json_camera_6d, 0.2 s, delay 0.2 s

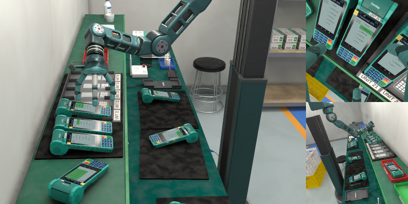R -210 -12 1367, -2 98 18, -13 -19 97, 125, tips 0 -71 153, 61 35 152, -61 35 153. Base. Camera 906, 3 -90 -44
{"arm": {"position": [-0.210, -0.012, 1.367], "rotation": [-0.991, 0.005, -0.134, -0.132, -0.185, 0.974], "gripper": 0.125, "thumb": [0.000, -0.071, 0.153], "index": [0.061, 0.035, 0.152], "middle": [-0.061, 0.035, 0.153]}, "base": [0.000, 0.000, 0.000]}

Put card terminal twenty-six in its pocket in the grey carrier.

{"arm": {"position": [-0.213, -0.012, 1.371], "rotation": [-0.991, 0.007, -0.132, -0.131, -0.183, 0.974], "gripper": 0.125, "thumb": [0.000, -0.071, 0.153], "index": [0.061, 0.036, 0.152], "middle": [-0.061, 0.036, 0.153]}, "base": [-0.009, 0.000, 0.045]}
